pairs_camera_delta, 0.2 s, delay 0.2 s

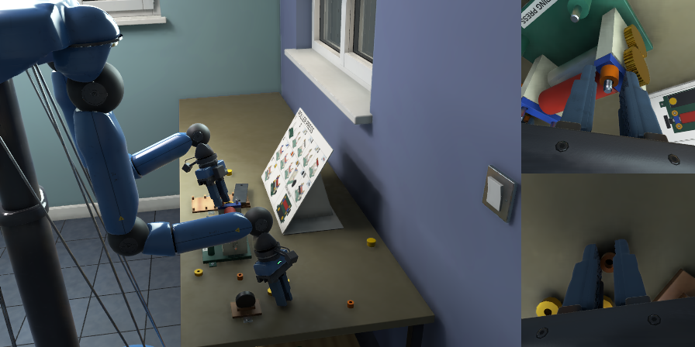R 61 330 1311, 30 93 21, -59 35 -72, 16. L -126 87 1603, 31 93 21, 59 -36 72, 26. Base. Camera 868, -3 -91 -42

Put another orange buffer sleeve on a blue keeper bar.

R: grip=-5 | L: position x=-1 y=-24 z=-11 | base forward=+0 left=+0 turn_left=+0.0
